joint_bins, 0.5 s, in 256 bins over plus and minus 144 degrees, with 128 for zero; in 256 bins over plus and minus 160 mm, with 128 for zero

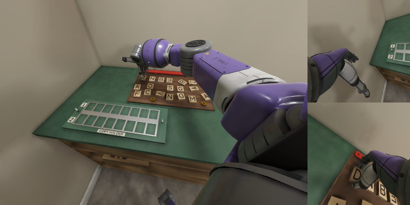R joints 111 40 -98 54 57 -63 75, 685 -400 43, 1 1 -100, 66 -75 0, 49, tips 15 14 124, 23 78 125, 7 78 125, -10 40 61. L joints 83 39 -16 114 47 -115 30, 526 251 247, 0 0 -100, -100 0 0, 96, tips 15 12 123, 21 -106 124, 4 -106 125, -13 -107 122. Torso joints 417. Base. Head -40 47. Camera 153 -51 448, 52 -44 -73, -64 -76 0

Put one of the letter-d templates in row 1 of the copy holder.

132 137 126 157 124 114 143 91 128 128 128 128 128 128 128 128 128 128 129 125 128 128 128 128 128 128 128 255 128 128 128 128 128 128 128 128 128 128 128 128 129 128 128 128 128 128
